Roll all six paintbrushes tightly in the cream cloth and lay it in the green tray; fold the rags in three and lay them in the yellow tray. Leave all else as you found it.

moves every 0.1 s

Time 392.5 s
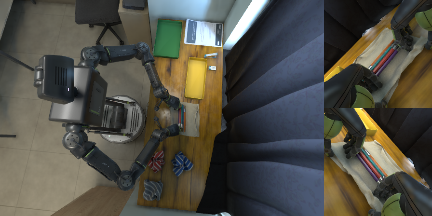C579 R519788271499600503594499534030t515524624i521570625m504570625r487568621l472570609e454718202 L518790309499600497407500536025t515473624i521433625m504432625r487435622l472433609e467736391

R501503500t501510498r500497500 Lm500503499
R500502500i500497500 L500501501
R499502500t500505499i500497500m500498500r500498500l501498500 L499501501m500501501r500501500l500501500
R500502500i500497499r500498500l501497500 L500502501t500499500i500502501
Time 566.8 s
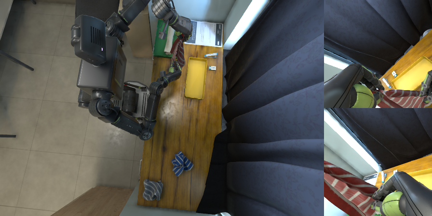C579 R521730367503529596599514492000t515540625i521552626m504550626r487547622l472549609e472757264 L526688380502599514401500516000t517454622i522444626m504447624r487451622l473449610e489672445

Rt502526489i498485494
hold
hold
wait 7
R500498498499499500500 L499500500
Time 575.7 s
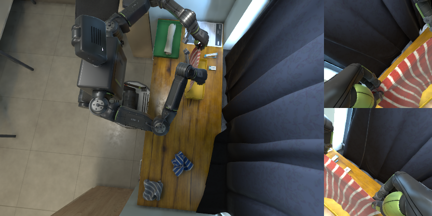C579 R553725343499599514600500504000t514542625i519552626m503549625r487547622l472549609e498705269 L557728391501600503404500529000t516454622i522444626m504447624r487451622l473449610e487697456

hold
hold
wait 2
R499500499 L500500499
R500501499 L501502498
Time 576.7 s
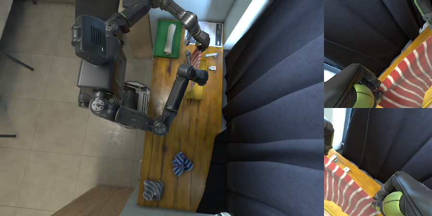C579 R555727342499599514600500504000t514542625i519552626m503549625r487547622l472549609e498706269 L559732390501600504404500530000t516454622i522444626m504447624r487451622l473449610e488698455

R509505498 L510506497
R510506498 L511506498
R510507498 L510507498
R510507497 L509507498
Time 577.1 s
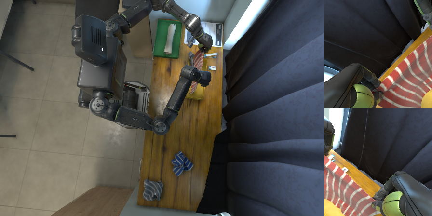C579 R560731342499599514600500504000t514542625i519552626m503549625r487547622l472549609e498707270 L564735390500600504405499530000t516454622i522444626m504447624r487451622l473449610e490700453

R509507497 L509507497
R508508498 L509508498
R508509498 L509509498
R508509498 L508509498
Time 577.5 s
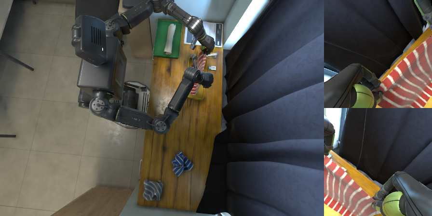C579 R564735341499599514600500504000t514542625i519552626m503549625r487547622l472549609e499708271 L569739389501600503405499530000t516454622i522444626m504447624r487451622l473449610e492701450

R509508498 L508508498
R509508498 L508508498
R508509498 L509508498
R508509498 L509508498
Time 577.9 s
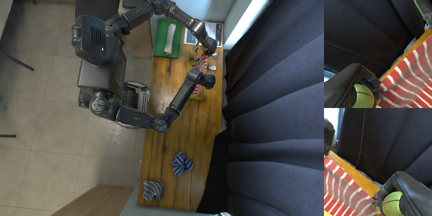C579 R568739340499599514600500504000t514542625i519552626m503549625r487547622l472549609e499710273 L573744389501600503405499530000t516454622i522444626m504447624r487451622l473449610e494703448

R509508497 L509508498
R509508497 L508508497
R508508498 L508508498
R508508498 L508508498e504502493
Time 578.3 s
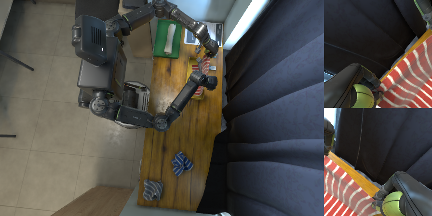C579 R573743340499599514600500504000t514542625i519552626m503549625r487547622l472549609e499711274 L577748388500600503404499530000t516454622i522444626m504447624r487451622l473449610e496705445

R507507498e501506506 L508507498e503500492
R506506498 L506505498
R503505499 L504504499
R502500499 L502500499
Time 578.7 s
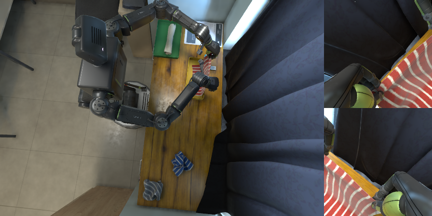C579 R575746340499599514600500504000t514542625i519552626m503549625r487547622l472549609e499713276 L580750388501600503405500530000t516454622i522444626m504447624r487451622l473449610e497705443

R500500499 L500500499
hold
L499499499
hold
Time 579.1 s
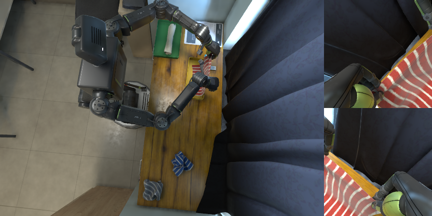C579 R575746339499599514600500504000t514542625i519552626m503549625r487547622l472549609e499713276 L580751388501600503405500530000t516454622i522444626m504447624r487451622l473449610e498706443

hold
hold
hold
hold
R499500499 L498500499
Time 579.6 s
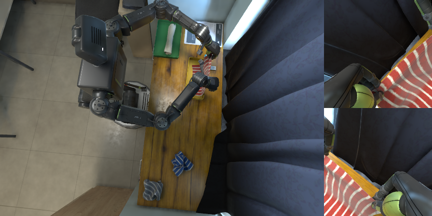C579 R575746339499599514600500504000t514542625i519552626m503549625r487547622l472549609e499713276 L580751388501600503405500530000t516454622i522444626m504447624r487451622l473449610e498706443

R500503499 L497502499
R500505499500501500500 L496505499
R499507500 L495507500
R498509500 L493509500
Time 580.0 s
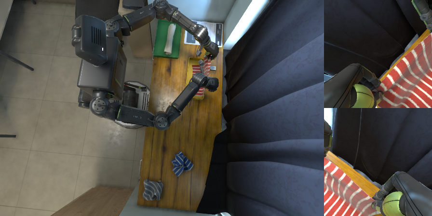C579 R576749340499599514600500503000t514542625i519552626m503549625r487547622l472549609e499714277 L579754388501600503404500530000t516454622i522444626m504447624r487451622l473449610e497707443

R497509500 L491510500
R492507499 L489508500500499499500
R487505499 L487505500
R485504500 L485504500500500500500
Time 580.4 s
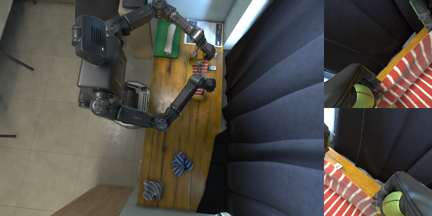C579 R572752340500599514600500503000t514542625i519552626m503549625r487547622l472549609e498717275 L574757388502600503404501529000t516454622i522444626m504447624r487451622l473449610e495709447

R486504500 L485504501
R486505500 L485504500
R485505500 L486505500
R486506500 L487506500
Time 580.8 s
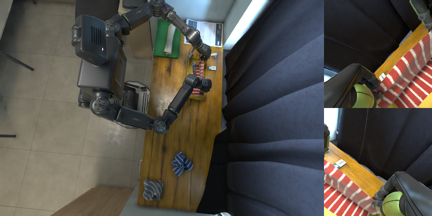C579 R567755340500599514600500503000t514542625i519552626m503549625r487547622l472549609e497719271 L568760388501600503404500529000t516454622i522444626m504447624r487451622l473449610e492710450

R487507500 L487507500
R488508500 L488508500
R488509500 L489509500
R489509500 L489509500
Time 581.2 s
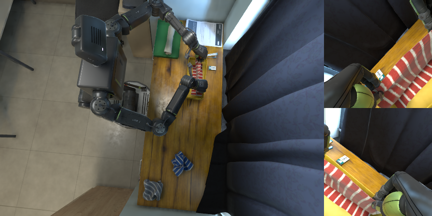C579 R562759341500599514600500503000t514542625i519552626m503549625r487547622l472549609e496721269 L564764389501600503404500529000t516454622i522444626m504447624r487451622l473449610e490712453

R489509500 L489509500
R488509500 L489509500
R489509500 L488509500
R489509500 L488509500e496501504
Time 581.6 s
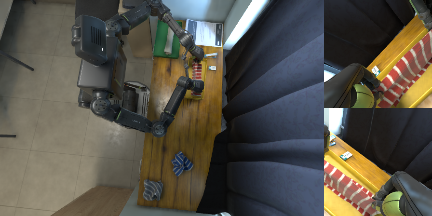C579 R558763341500599514600500503000t514542625i519552626m503549625r487547622l472549609e494724267 L560768389501600503404500529000t516454622i522444626m504447624r487451622l473449610e487714455

R489509500 L489509500
R489509499 L490509500
R489509500 L489509500
R489510500e496510498 L490509500
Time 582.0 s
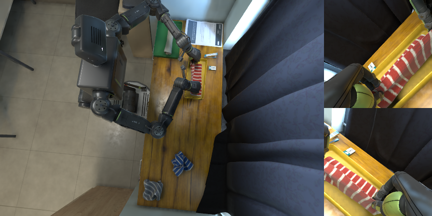C579 R553768341499599514600500503000t514542625i519552626m503549625r487547622l472549609e493727266 L555773389501600503404500529000t516454622i522444626m504447624r487451622l473449610e485715457

R491510500 L491510500
R498510499 L497510500
R504510498500500501500 L503509499500500501500
R510508498500500502500 L508507498501500503500
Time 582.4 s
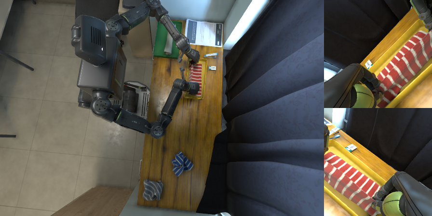C579 R553773341498599514600501503000t514542625i519552626m503549625r487547622l472549609e492730266 L554777389500600503404499529000t516454622i522444626m504447624r487451622l473449610e485717457

R512506499500500503500 L510504498501500503500
R513505499501500503500 L511502498500500503500
R512505499501500503500 L510502498500500503500
R510504498500500503500 L509502499500500503500
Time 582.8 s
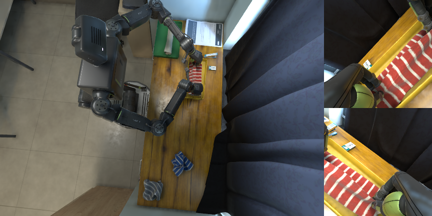C579 R559776341493599514600506503000t514542625i519552626m503549625r487547622l472549609e493729269 L559779389495600504405494529000t516454622i522444626m504447624r487451622l473449610e488717453

R508503499500500502500 L507501499
R506502498500500501500 L505500499500500501500
R504501498500500501500 L503500499501500501500
hold
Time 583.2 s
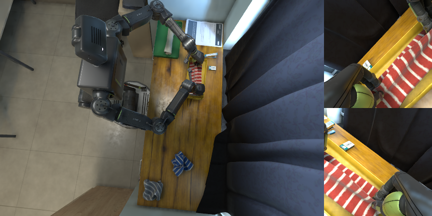C579 R561777340491599514600509503000t514542625i519552626m503549625r487547622l472549609e494729271 L561780389493600504405492529000t516454622i522444626m504447624r487451622l473449610e490718451

R500499500
hold
hold
hold
L499499499
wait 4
R499499499 L500499499
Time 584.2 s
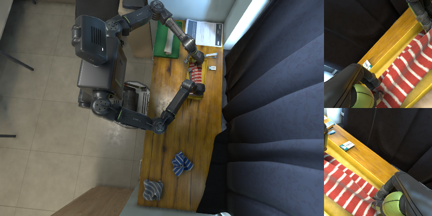C579 R562777341491599514600508503000t514542625i519552626m503549625r487547622l472549609e494729272 L561780389493600504405492529000t516454622i522444626m504447624r487451622l473449610e490718450

R500500499 L501499499500500501500
R502501499500500501500 L502500499500500502500
R503501499 L503501499500500503500
R504501498501500501500 L504501499500500503500
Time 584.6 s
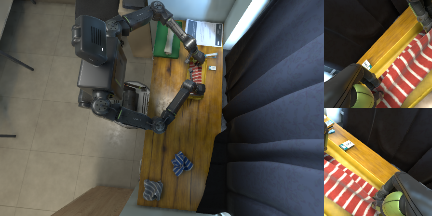C579 R563777341490598514600509503000t514542625i519552626m503549625r487547622l472549609e494729272 L563781389490599504405489529000t516454622i522444626m504447624r487451622l473449610e491718449

R504502498501500502500 L504501498500500503500
R504502498500500502500 L504501499500500503500
R504501499 L504501499500500503500e506498492
R504501499500500501500 L505501499501500503500e507496491
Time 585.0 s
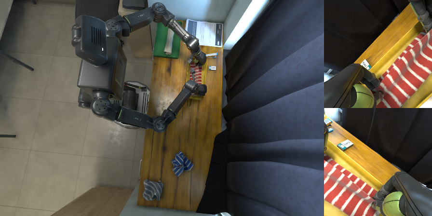C579 R565779340488598515599512503000t514542625i519552626m503549625r487547622l472549609e495728274 L565782389485599504406484529000t516454622i522444626m504447624r487451622l473449610e494718446

R504502499 L505501499501500503500
R504502499500500502500 L504502498500500503500
R505501498 L504501499500500503500
R504501499500500501500 L504502499500500503500
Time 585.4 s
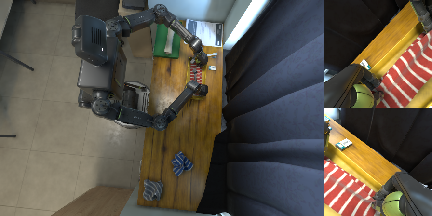C579 R567780340486598515599514503000t514542625i519552626m503549625r487547622l472549609e495728277 L567783388481598504406480529000t516454622i522444626m504447624r487451622l473449610e496717443

R504502499501499501500 L504501499500500503500
R504502499501500502500 L504501499501500503500
R504502498 L504501498500500503500
R503501499500500501500 L503501498500500503500
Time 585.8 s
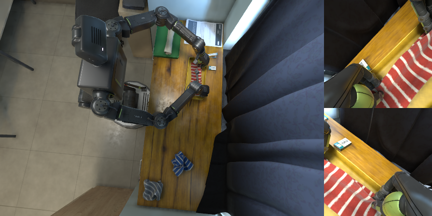C579 R569781340483597516599517503000t514542625i519552626m503549625r487547622l472549609e496728279 L569784388476597505408475529000t516454622i522444626m504447624r487451622l473449610e498718439

R502500499 L501501499
R501499499
L500499500
hold
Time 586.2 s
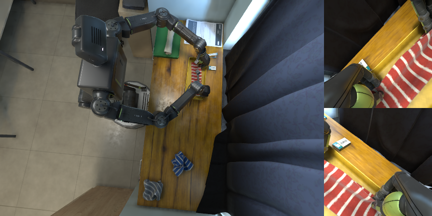C579 R570782340483597515598517503000t514542625i519552626m503549625r487547622l472549609e496728280 L570785388474596505408474529000t516454622i522444626m504447624r487451622l473449610e499718438

hold
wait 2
L498499499500500501500
hold
L499498499
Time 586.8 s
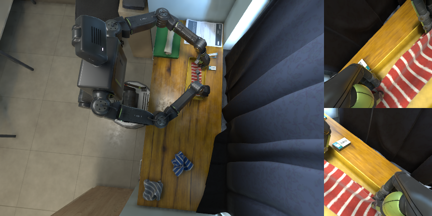C579 R570782340483597515598517503000t514542625i519552626m503549625r487547622l472549609e496728280 L570785388473596505408473529000t516454622i522444626m504447624r487451622l473449610e499718437

Rt503523491i500486495 Lt501488495i498512496l500499500
R498499499t502514495i501492497m501499498r500504500l500503501 L500498499t500495498i499508497m500501499r500497500l500497500
Rt501501498i502501499m501505499r500507500l500506501 Lt499504501i499502499m500497500r500493500l500495500
Rt501495499i501504499m501507500r500510501l500509500 Lt499509502i500499499m500495501r500492500l500492500
Rt500493500i500504499m500507501r500507500 Lt499510502l500495500
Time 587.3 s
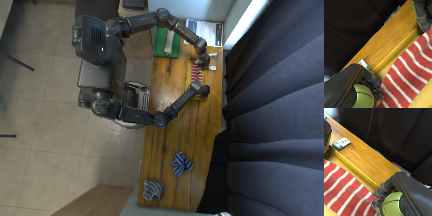C579 R570782340483597515598517503000t515541624i521555626m504553624r487554622l472555609e496728280 L570785388473596505408473529000t515458623i521444625m504445624r487445622l473444610e499718437

Rt500494500i500503499m500506501 Lt499508502i500499500l500496500
Rt500497501i500501500 Lt500503501
R499499500t501500500m501503500 Lt500500501
Rt500498500i500502500m501505500r500503500l500503500 Lt500502500i500497500m500497500r500497500l500497500
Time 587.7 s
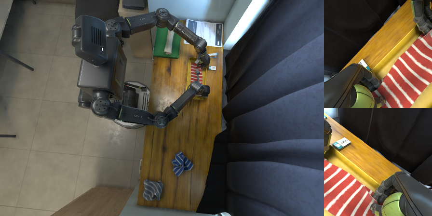C579 R570782340483597515598517503007t515536624i521557625m504557625r487557622l472559609e496728280 L570785388473596505408473529007t515465625i521443625m504443625r487442622l473440610e499718437

Ri500502500
R498499499m500504500
L500499500
Rt500498500i500503500m499504500r500502500l501503500 Lt500503500i500497500m500497500r500497500l500496500
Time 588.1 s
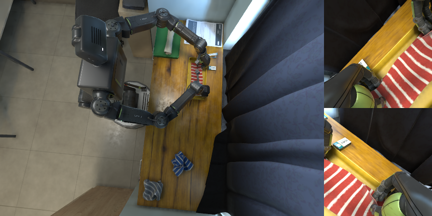C579 R569782340483597515598517503011t515534624i521559625m505562625r487560622l472562609e496728280 L570785388473596505408473529012t515467625i521440625m504440625r487439622l473438610e499718437

R498498499t500498500m499503501 L499498499
Rt500496500i500505500m499506501r500504500l500504500 L499497499t500505500i500495500m500495500r500494500l500494500
R499496499m500504501l500503500 L500496499m500496500
R499491499t500494500i500505500m500504500r500506500l500505500 L500491499t500506500i500494500m500494500r500494500l500495500
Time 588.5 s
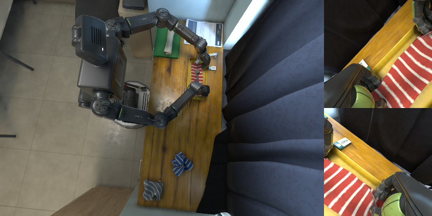C579 R569781340483597515598517503020t515531624i521564625m504567626r487564622l472566609e496728279 L570784388473596505408473529021t514472625i521435625m504435625r487434622l473432610e499718437

R499481498r500504500 L500481500
R497473494499500499500t500495500i500504500m500502499r500505500l500505500 L498472502498499499500t501504500i500496500m500496500r500496500l500496500
R492469487498500497500i500503500m500501500 L494468506492498496500
R489469481497501494500t500496500i500504500m500503500r500504500l500504500 L489469511487498495500t500503500i500497500m500498500r500498500l500497500
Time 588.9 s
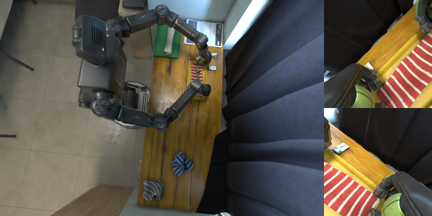C579 R568771337485598514599515503029t515525624i521568625m504569625r487569622l473571609e497723275 L570774389475597500407477529031t515476625i521430625m504430625r487429622l473427610e497715442

R488469478496502493500m500502500e495493475 L486470512485498495500t500502500i500498500
R488472475496502494500t500497500i500503500m500502500r500503500l500503500 L486472512486498495500t500502500m500498500r500499500
R488479471497502496500 L487477511487498497500m500499500
R488487467498502498500m500501500l500501500 L487484508489499499500
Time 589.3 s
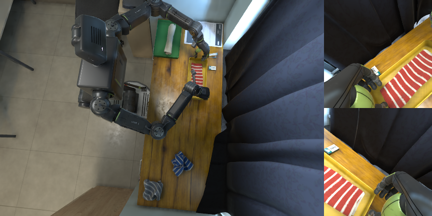C579 R564761328494599509600506500035t514522624i521572625m504572625r487573622l472574609e494720263 L565764393482597481405488530035t515478625i521428625m504428625r487428622l473425610e487714455

R488493463499503499500 L488489506491500501500
R489496462499503500500 L488492506492501502500
R489497463499503500500 L488493506492501503500
R488497463499504500500 L488493507492501503500
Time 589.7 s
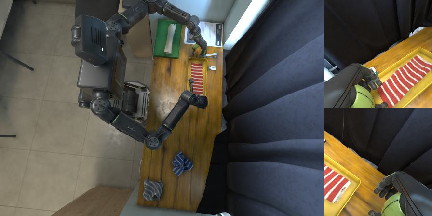C579 R560758313496600507600505495036t514522624i521572625m504572625r487573622l472575609e487719250 L560760396481593468405491531035t515478625i521428625m504428625r487428622l473425610e481714460

R488498462499504500500 L488493507492501502500e490498509
R488498462499503500500 L487493506492501502500
R488498462499503500500 L487493506491501502500
R489497462499503500500 L488493506491501502500
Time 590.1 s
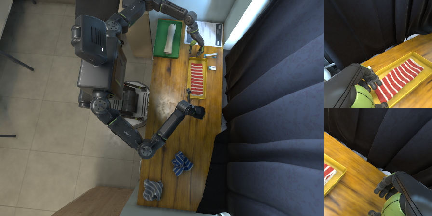C579 R555758295497600506599504489036t514522624i521572625m504572625r487573622l472575609e479718239 L555756399477587456406492534035t515479625i521428625m504428625r487428622l473425610e476714465

R489497463499504500500 L488493506492501502500
R489497463499504499500 L488493506492501502500
R488498463499503499500 L488494506492501502500
R488498462499503500500t501499500m500501500 L488494506492501502500
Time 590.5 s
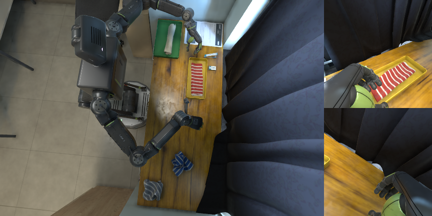C579 R550757278498600505599503484036t514522624i521572625m504572625r487573622l472575609e469717229 L550754401474580446407494536035t515479625i521428625m504428625r487428622l473425610e471715468

R488498463499503500500 L488493506492501502500
R489497463499504500500 L488493507492501503500
R489497463499504500500 L487494507492501503500
R489497462499503500500 L488493506492501502500
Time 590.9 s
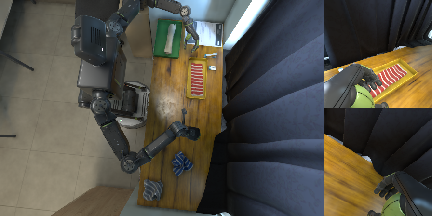C579 R546756264498600504598503479037t515521624i521572625m504573625r487573622l472575609e459714223 L545751404471573438407495537035t515479625i521428625m504428625r487428622l473425610e466715471

R488497462499503499500 L488493506492501502500
R488498463499504499500 L488493506492501502500
R489498463499504500500 L487494506492501502500
R489497463499504500500i500501500l500501500 L487494506492501502500
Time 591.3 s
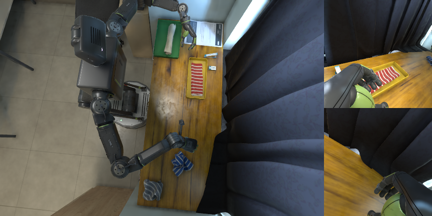C579 R541755246499600502596502474037t515521624i521572625m504573625r487573622l472575609e449712218 L540748406468563429408497539035t515479625i521428625m504428625r487428622l473425610e461715473

R489497463499503500500 L488494507492501502500
R489498465498503500500 L489494506492501502500
R490498470499503499500 L490494506493501502500
R492498475499502499500 L492495504495501502500
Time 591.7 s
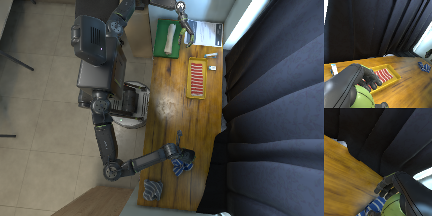C579 R537755231500600501595501469037t515521624i521573625m504573625r487573622l472576609e441709215 L535746409465554423409499540035t515479625i521428625m504428625r487428622l473425610e457715475

R494498482499502500500 L494497503496501501500
R496498489 L496498502
R498498495 L497499501499500500500
hold
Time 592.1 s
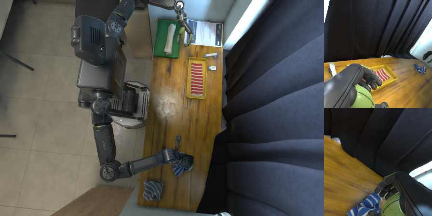C579 R535754226500600500595500467037t515521624i521573625m504573625r487573622l472576609e438709214 L534745409464551421409499541035t515479625i521428625m504428625r487428622l473425610e456714475

R499499500 L499499500
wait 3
R499499501 L499499501
hold
R500499501
hold
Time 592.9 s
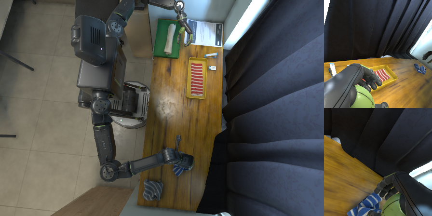C579 R535755226500600500595500467037t515521624i521573625m504573625r487573622l472576609e438709214 L534745410464550421409500541035t515479625i521428625m504428625r487428622l473425610e456714475

hold
hold
R499500499
R499502497500499500500
R498503496
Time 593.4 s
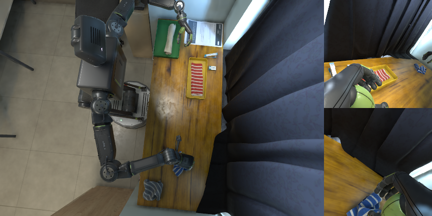C579 R536755225500600500595500468037t515521624i521573625m504573625r487573622l472576609e438709214 L534745410464550421409499541035t515479625i521428625m504428625r487428622l473425610e456714475

R499503496500499500500
R499503496
R499504496500499499500
R499503495500499499500
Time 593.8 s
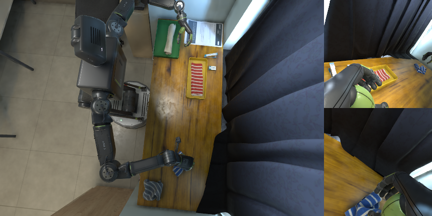C579 R536757224500600500595500469037t515521624i521573625m504573625r487573622l472576609e438709214 L534745410464550421409499541035t515479625i521428625m504428625r487428622l473425610e456714475

R499503496500499500500
R499503497500499500500
R499503497500499500500
R499503495500499500500
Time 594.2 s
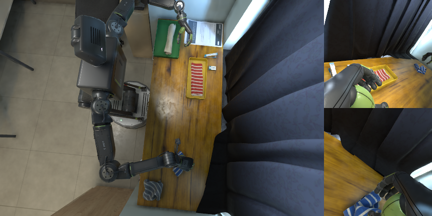C579 R536759222500600500596500471037t515521624i521573625m504573625r487573622l472576609e437709214 L534745410464550421409499541035t515479625i521428625m504428625r487428622l473425610e456714475

R499503496500499500500
R499503496500499500500
R499503496500499500500i500499500m500499500l500499500
R499503496500499500500
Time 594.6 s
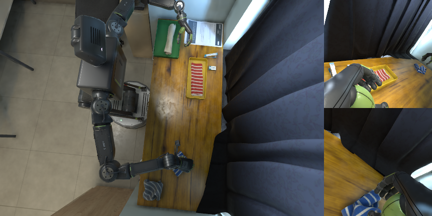C579 R536761220500600500596500472037t515521624i521573625m504573625r487573622l472575609e437709214 L534745410464550421409499541035t515479625i521428625m504428625r487428622l473425610e456714475

R499503496500499500500
R500503496500499499500
R500503496500499499500
R499503496500499500500
